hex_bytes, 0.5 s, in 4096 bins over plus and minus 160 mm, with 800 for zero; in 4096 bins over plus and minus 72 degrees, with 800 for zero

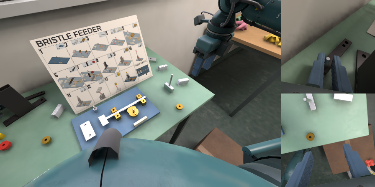R 216 276 347, 1 100 0, 82 0 58, 52. L -550 434 332, 39 42 82, 90 0 -43, 14. Base. Head -12 50. Camera 1258, 0 77 64, 100 0 0

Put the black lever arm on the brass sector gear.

80080080080080080086683A7FE7E5800800800FFF800800800800800
